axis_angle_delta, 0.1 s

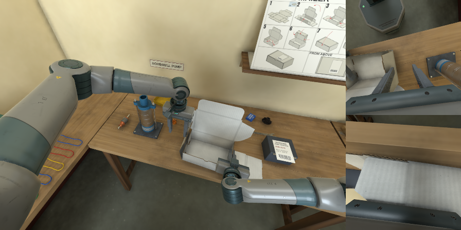R 595 -222 38, 89 -20 -41, 22 97 0, 2. L 615 58 129, 2 0 -100, 22 98 0, 63. Base. Camera 135 11 727, 70 10 -71, 15 -99 0

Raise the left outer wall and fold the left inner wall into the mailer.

right position: 0.0 0.0 -0.5; rotation: 0.01 0.96 0.28 0.3; gripper: 0.0
left position: 0.3 -2.3 -0.1; rotation: -0.21 -0.98 -0.02 8.0; gripper: 6.3
base: 0.0 0.0 0.0
